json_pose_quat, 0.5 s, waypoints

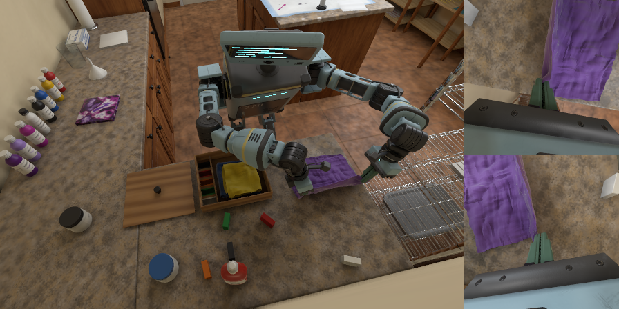R 631 3 1021, 13 32 -94, 99 -3 13, 1. L 627 240 1009, 10 -33 -94, -99 4 -12, 3. Base. Camera 933 -282 1763, -57 7 -82, 19 98 -5
{"right": {"position": [0.631, 0.003, 1.021], "rotation": [0.068, -0.698, -0.694, -0.163], "gripper": 0.001}, "left": {"position": [0.627, 0.240, 1.009], "rotation": [0.076, 0.674, -0.717, 0.157], "gripper": 0.003}, "base": [0.000, 0.000, 0.000]}

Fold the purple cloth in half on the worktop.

{"right": {"position": [0.578, 0.006, 1.015], "rotation": [0.008, -0.706, -0.684, -0.183], "gripper": 0.000}, "left": {"position": [0.592, 0.238, 1.004], "rotation": [0.039, 0.623, -0.766, 0.153]}}
